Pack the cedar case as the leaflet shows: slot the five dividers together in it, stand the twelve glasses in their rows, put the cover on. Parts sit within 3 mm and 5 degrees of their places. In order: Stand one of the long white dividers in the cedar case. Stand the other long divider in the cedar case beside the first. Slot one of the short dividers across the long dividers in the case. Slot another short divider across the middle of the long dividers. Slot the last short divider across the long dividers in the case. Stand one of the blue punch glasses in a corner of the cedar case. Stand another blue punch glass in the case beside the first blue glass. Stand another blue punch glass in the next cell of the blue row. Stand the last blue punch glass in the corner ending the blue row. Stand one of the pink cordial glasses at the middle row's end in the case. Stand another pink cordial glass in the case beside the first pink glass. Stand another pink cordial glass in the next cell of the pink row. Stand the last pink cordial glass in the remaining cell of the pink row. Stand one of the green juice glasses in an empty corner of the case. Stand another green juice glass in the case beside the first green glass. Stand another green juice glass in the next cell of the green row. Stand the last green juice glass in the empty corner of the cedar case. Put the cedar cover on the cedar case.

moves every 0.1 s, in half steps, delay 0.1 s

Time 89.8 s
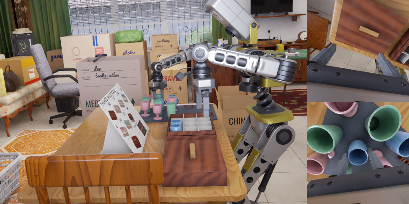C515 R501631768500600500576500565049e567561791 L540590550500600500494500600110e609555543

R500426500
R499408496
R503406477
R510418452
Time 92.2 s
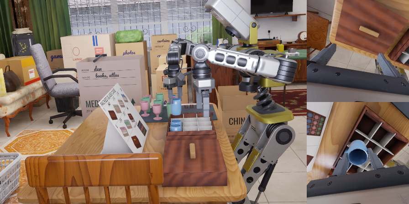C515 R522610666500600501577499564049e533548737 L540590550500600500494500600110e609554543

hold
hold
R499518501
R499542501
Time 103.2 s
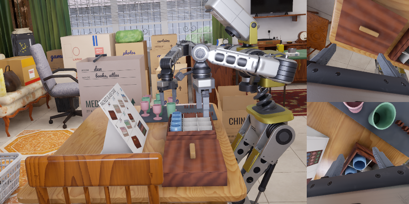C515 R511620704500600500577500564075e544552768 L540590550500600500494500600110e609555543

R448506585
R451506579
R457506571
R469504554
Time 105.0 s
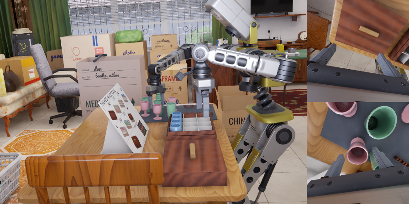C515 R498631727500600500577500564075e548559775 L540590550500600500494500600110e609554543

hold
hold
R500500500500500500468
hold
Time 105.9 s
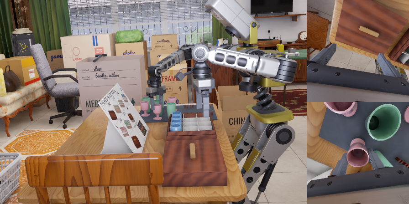C515 R498633727500600500577500564052e548559775 L540590550500600500494500600110e609554543

R500454500
R499424501
R502406496
R509406478e502456493
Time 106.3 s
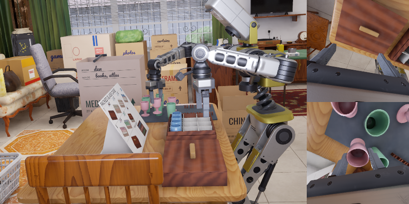C515 R498618726500600500577500564052e550554776 L540590550500600500494500600110e609554543

R517418454
R527450427
R536482408
R541498398
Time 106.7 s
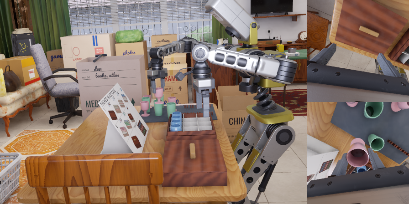C515 R503606712500600500577500564052e546547770 L540590550500600500494500600110e609555543

R541500398
R539500399
R539498399e469486433
R541498398e472484427
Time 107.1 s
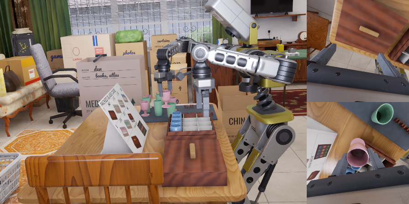C515 R513606689500600500577500564052e539545756 L540590550500600500494500600110e609555543

R541500398
R538500398
R538500398
R539500399
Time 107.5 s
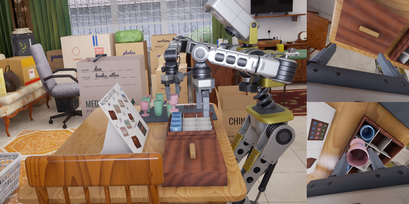C515 R521606666500600500577500564052e534544737 L540590550500600500494500600110e609555543

R541500398
R541500398
R539498399
R538500403e516496407
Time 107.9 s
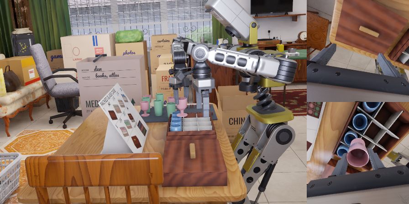C515 R531606644500600500577500564052e534544716 L540590550500600500494500600110e609555543

R535504412
R524514441
R512524472
R502518490
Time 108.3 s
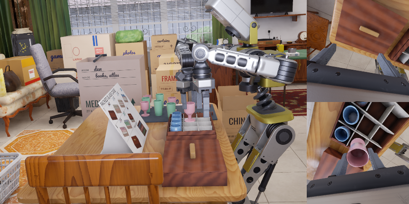C515 R536609630500600500577500564052e538546702 L540590550500600500494500600110e609555543

R500506497500498500500
hold
hold
R499520501
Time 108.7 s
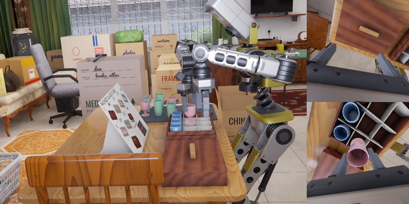C515 R536610630500600500576500565052e538546702 L540590550500600500494500600110e609555543

R500542500
R501562501
R501572501
R501568501
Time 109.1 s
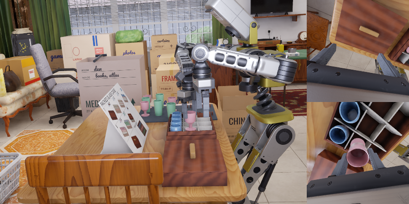C515 R536623630500600500576500565052e537553701 L540590550500600500494500600110e609555543

R501556501
R501540501
R500526500500500500524
R500512500
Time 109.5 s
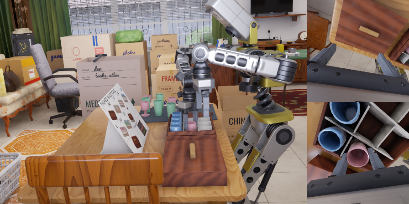C515 R536632630500600500576500565061e537558700 L540590550500600500494500600110e609555543

hold
R500500500
hold
hold
R500482500
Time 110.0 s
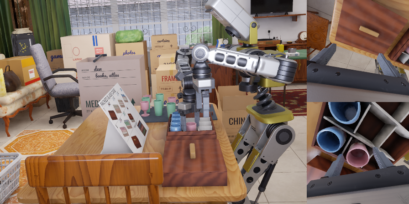C515 R536633630500600500576500565076e537558700 L540590550500600500494500600110e609555543

R500460503
R494440514
R487432529
R472454557
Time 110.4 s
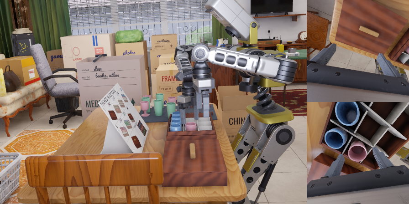C515 R535621634500600500576500565076e536551704 L540590550500600500494500600110e609555543

R461482581
R455498592
R455502592
R455504592
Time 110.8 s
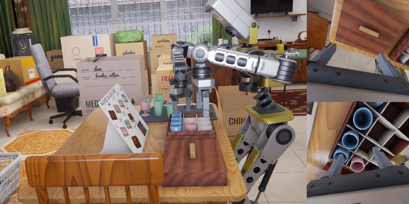C515 R526619653500600500576500565076e533549723 L540590550500600500494500600110e609555543

R455502592
R455502592e507496577
R455502592e511494572
R455502592
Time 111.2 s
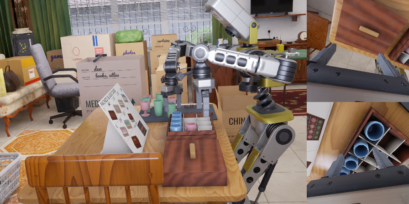C515 R516619673500600500576500565076e534549741 L540590550500600500494500600110e609554543

R455504592
R457504594
R457502594
R457502591
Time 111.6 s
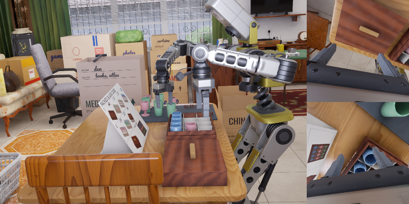C515 R506620694500600500576500565076e538550756 L540590550500600500494500600110e609554543

R457504591
R455502592
R455502592e522502537
R455502592e519504532
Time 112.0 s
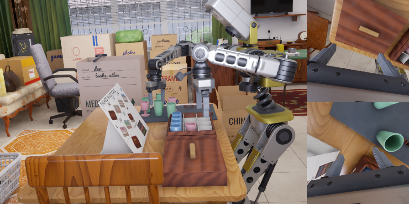C515 R496621714500600500576500565076e543552767 L540590550500600500494500600110e609554543

R454502591e516508526
R455502592e515506522
R457502591
R458502587
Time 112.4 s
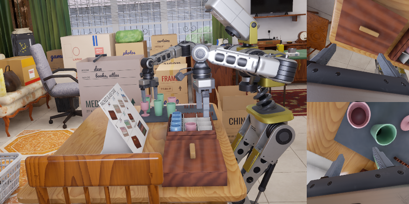C515 R486621734500600500576500565076e546554771 L540590550500600500494500600110e609554543

R461502578
R470502562
R481500541
R491500520
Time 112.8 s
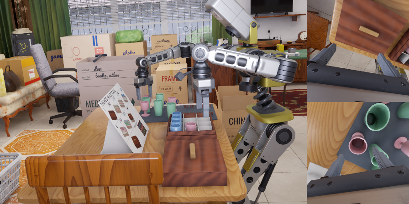C515 R479621748500600500576500565076e546556772 L540590550500600500494500600110e609554543

hold
hold
R500512500
R500526500
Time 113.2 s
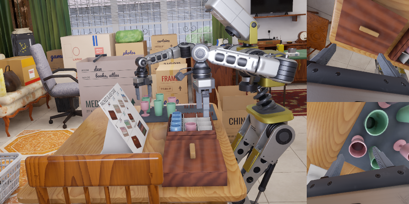C515 R479622749500600500576500565076e546556772 L540590550500600500494500600110e609554543

R500540500
R499544501
R499538501
R500526500
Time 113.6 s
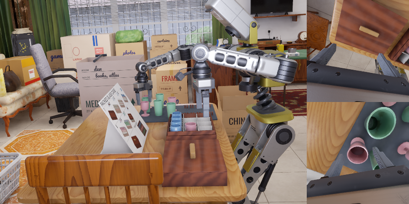C515 R479631749500600500576500565076e545560771 L540590550500600500494500600110e609554543

R500512500
R500504500
hold
R500500500499500501468
hold
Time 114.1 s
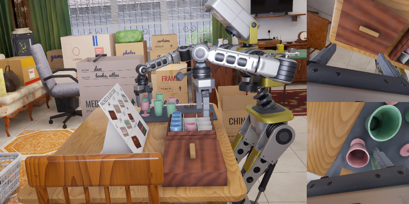C515 R479633749500600500576500565076e545561771 L540590550500600500494500600110e609554543

hold
hold
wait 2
R501480499
R501454499
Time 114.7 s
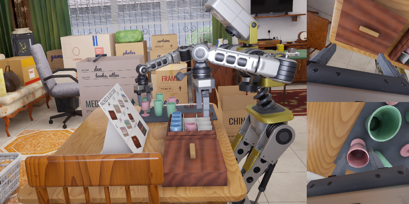C515 R479632749500600500576500565052e546560771 L540590550500600500494500600110e609554543

R500424500
R500406497
R510404479e507452502
R525418457
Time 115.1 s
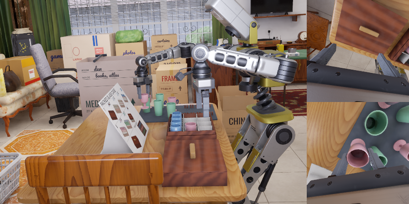C515 R479615748499600500576501565052e547552773 L540590550500600500494500600110e609554543

R540450432
R549482415
R555496407
R555498404
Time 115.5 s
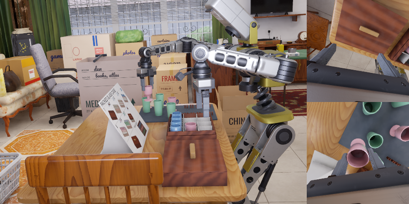C515 R488606732499600500576500565052e548548773 L540590550500600500494500600110e609554543

R555500404
R555502404e482484470
R555500404
R555498407
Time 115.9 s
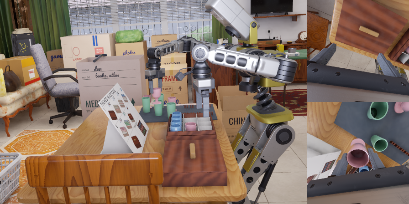C515 R501606711499600500576500565052e545545767 L540590550500600500494500600110e609555543

R555498407
R555500404
R555500404501498499500
R555500407e476482429
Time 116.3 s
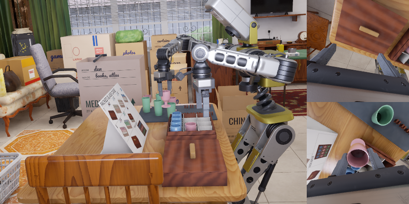C515 R513606690500600500576500565052e539543755 L540590550500600500494500600110e609554543

R555500407
R555498404
R555500404
R553500405
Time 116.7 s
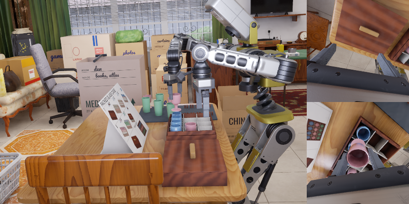C515 R525606669500600501576499565052e535540737 L540590550500600500494500600110e609554543

R552500409
R547500419
R534508443
R519516465
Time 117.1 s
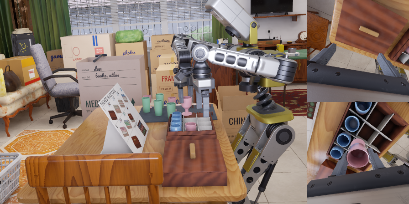C515 R536606650500600501576499565052e535540720 L540590550500600500494500600110e609554543

R507512485
hold
hold
hold
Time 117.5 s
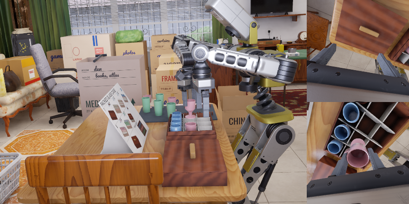C515 R538608647500600501576500565052e535541718 L540590550500600500494500600110e609554543

R500500500
R500512500
R500532500
R500554503e496518496
R500574503499502501500
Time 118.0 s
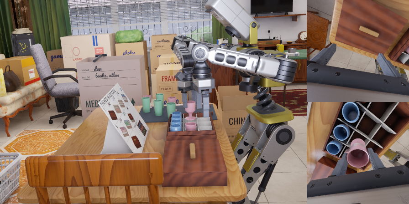C515 R538613647500600501576500565052e534544717 L540590550500600500494500600110e609555543

R499578501
R499568501
R499550501
R500534500
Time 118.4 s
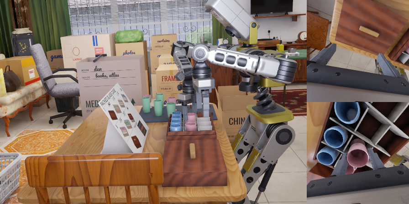C515 R538629648500600500576500565052e533551716 L540590550500600500494500600110e609555543

R500520500500500500524
hold
hold
R500500500
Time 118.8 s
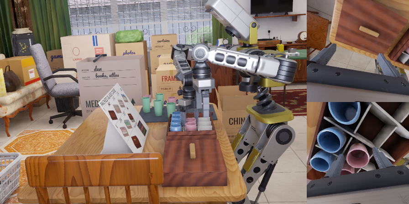C515 R538633648500600500576500565076e533553715 L540590550500600500494500600110e609555543

hold
hold
R500478500
R498456504
R498438521
